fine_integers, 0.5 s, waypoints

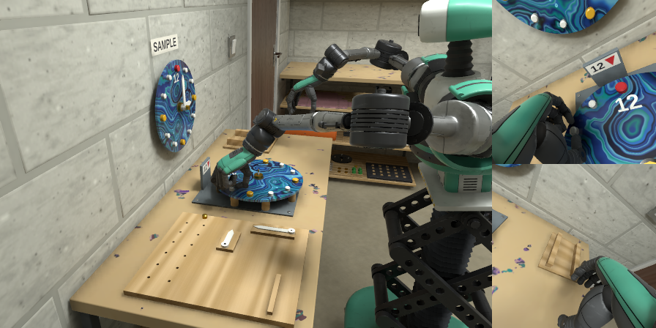R 470 -214 155, -1 0 -100, 96 -27 -1, 60, tips 15 9 124, 21 84 126, 4 85 125, -12 85 121, -28 87 109. L 606 212 43, -1 1 -100, -93 -36 0, 10, tips 18 -29 106, 18 -65 108, 7 -44 73, -10 -40 66, -22 -40 58. Base. Camera 349 1050 528, 23 -88 -42, -97 -25 0
46973,-21397,15512,-24974,-18958,168,6030,1485,910,12423,2058,8416,12582,383,8463,12549,-1243,8513,12132,-2772,8695,10934,60571,21230,4268,-25854,17789,133,1014,1770,-2895,10633,1772,-6456,10802,669,-4361,7338,-960,-4049,6569,-2159,-3981,5804,0,0,0

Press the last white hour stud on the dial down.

46972,-21423,15491,-24964,-18991,154,5999,1395,829,12444,2053,8400,12583,388,8469,12545,-1278,8524,12168,-2704,8729,10939,62060,21734,4029,-25862,17784,183,1037,1765,-2838,10629,1723,-6426,10793,569,-4359,7433,-961,-4050,6606,-2157,-3882,5950,-22,5,0
